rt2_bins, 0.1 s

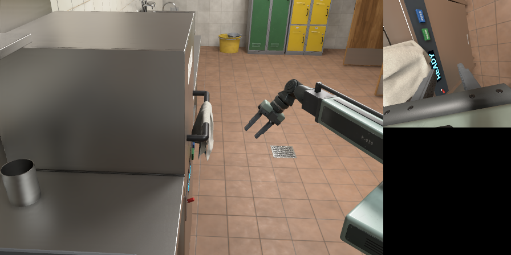R 715 -97 917, 43 43 -79, -57 -56 -61, 49. Camera -103 1003 1654, 65 -59 -47, -67 -74 1

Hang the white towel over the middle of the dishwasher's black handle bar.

0 128 128 128 128 128 128 141
